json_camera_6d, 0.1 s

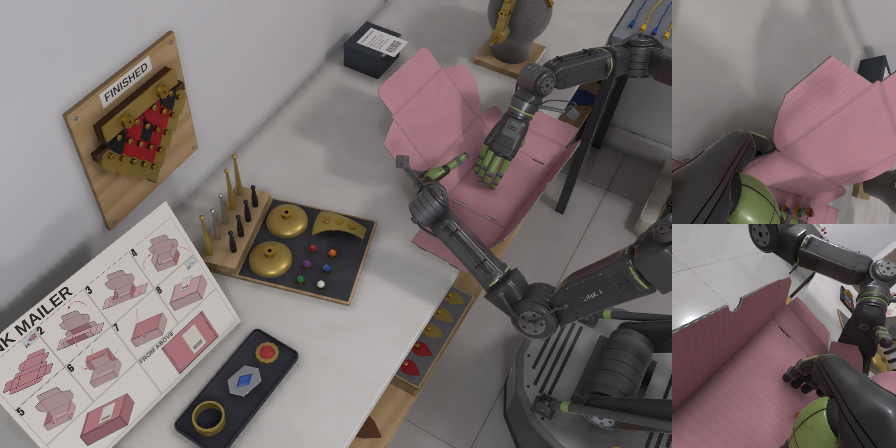R 387 -127 1712, -9 59 80, -52 66 -55, 88, tips 14 -5 125, 21 99 125, 4 98 125, -12 99 122, -28 97 106. L 247 -132 1630, 63 -56 53, 50 -23 -84, 96, tips 15 13 123, 21 -108 123, 4 -105 126, -13 -104 122, -28 -104 102. Base. Camera 1262, 0 -63 -77
{"right": {"position": [0.387, -0.127, 1.712], "rotation": [0.849, 0.463, -0.253, -0.521, 0.657, -0.545], "gripper": 0.088, "thumb": [0.014, -0.005, 0.125], "index": [0.021, 0.099, 0.125], "middle": [0.004, 0.098, 0.125], "ring": [-0.012, 0.099, 0.122], "little": [-0.028, 0.097, 0.106]}, "left": {"position": [0.247, -0.132, 1.630], "rotation": [-0.591, -0.796, -0.134, 0.498, -0.230, -0.836], "gripper": 0.096, "thumb": [0.015, 0.013, 0.123], "index": [0.021, -0.108, 0.123], "middle": [0.004, -0.105, 0.126], "ring": [-0.013, -0.104, 0.122], "little": [-0.028, -0.104, 0.102]}, "base": [0.000, 0.000, 0.000]}

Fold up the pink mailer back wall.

{"right": {"position": [0.391, -0.118, 1.721], "rotation": [0.858, 0.445, -0.257, -0.511, 0.682, -0.523], "gripper": 0.087, "thumb": [0.013, -0.003, 0.124], "index": [0.021, 0.098, 0.125], "middle": [0.007, 0.103, 0.126], "ring": [-0.012, 0.099, 0.122], "little": [-0.028, 0.099, 0.105]}, "left": {"position": [0.264, -0.129, 1.621], "rotation": [-0.422, -0.864, -0.272, 0.618, -0.055, -0.785], "gripper": 0.096, "thumb": [0.015, 0.012, 0.123], "index": [0.022, -0.105, 0.124], "middle": [0.004, -0.107, 0.125], "ring": [-0.012, -0.106, 0.122], "little": [-0.028, -0.105, 0.101]}, "base": [0.000, 0.000, 0.000]}
